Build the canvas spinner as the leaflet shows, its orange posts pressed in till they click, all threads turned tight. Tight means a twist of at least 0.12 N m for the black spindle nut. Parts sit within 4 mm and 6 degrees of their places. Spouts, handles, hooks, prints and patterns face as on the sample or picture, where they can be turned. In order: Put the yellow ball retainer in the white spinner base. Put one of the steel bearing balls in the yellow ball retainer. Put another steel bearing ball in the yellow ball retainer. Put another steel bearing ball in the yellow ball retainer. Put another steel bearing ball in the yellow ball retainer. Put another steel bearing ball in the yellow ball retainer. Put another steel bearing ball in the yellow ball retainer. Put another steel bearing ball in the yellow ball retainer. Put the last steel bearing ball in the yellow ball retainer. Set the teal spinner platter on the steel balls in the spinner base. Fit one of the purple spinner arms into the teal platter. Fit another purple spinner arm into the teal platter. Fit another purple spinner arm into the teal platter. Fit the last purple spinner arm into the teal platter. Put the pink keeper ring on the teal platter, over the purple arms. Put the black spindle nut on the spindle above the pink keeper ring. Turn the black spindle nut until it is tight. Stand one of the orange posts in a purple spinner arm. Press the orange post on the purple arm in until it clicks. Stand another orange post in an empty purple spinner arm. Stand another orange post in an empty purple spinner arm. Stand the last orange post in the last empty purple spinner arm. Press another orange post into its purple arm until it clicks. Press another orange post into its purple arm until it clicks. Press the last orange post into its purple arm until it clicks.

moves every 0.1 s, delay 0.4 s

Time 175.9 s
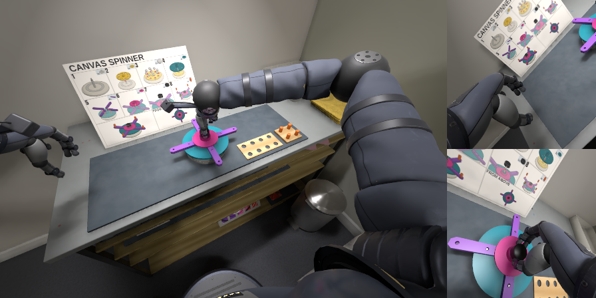C547 R482599367499600500493500600029t515523624i524566625m506567625r489543556l478542551e564536336 L403579316500600500520500402049t515485625i524421625m507421626r490459566l479461559e363543225

R500499501500556500500e455495491
R500499501500551500500t502514497i499495499m500494498e461495490
R499499501500530500500t501504500i500498500m500498500
R499499501500510500500t500499500i500501500m500501500
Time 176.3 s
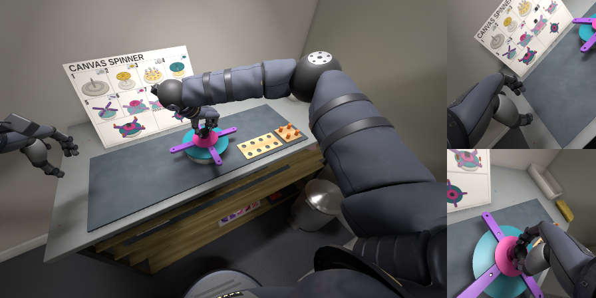C547 R482600367500600500568500573028t514523624i524566625m506567625r489543556l478542551e543536336 L403579316500600500520500402049t515485625i524421625m507421626r490459566l479461559e363543225

Rt501497500i500502500m500501500
Rt501497500i500503500m500503500
Rt501496500i500505500m500505500r500500501
Rt501497500i500506500m500507499r500499502l500500503
